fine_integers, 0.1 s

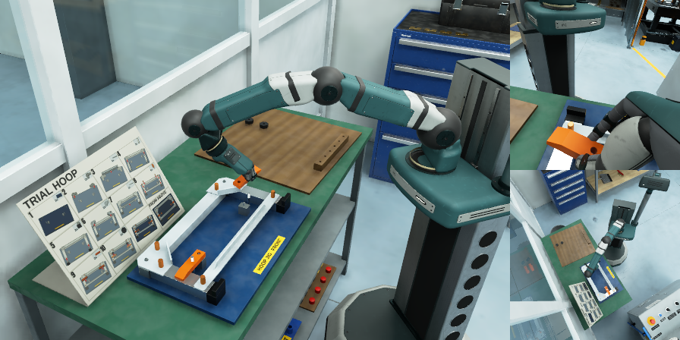R 549 -185 959, -33 -41 -85, -52 83 -19, 10, tips 15 29 124, 16 63 126, 7 45 63. Base. Camera 896 926 1746, -27 -79 -55, -95 31 1
54923,-18548,95902,6726,-25716,4417,1034,1546,2897,12438,1557,6339,12603,693,4522,6308,0,0,0

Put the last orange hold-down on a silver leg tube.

54330,-18663,93846,8513,-25433,3090,0,1803,5635,11448,2061,3505,11425,690,4535,6318,7,0,0
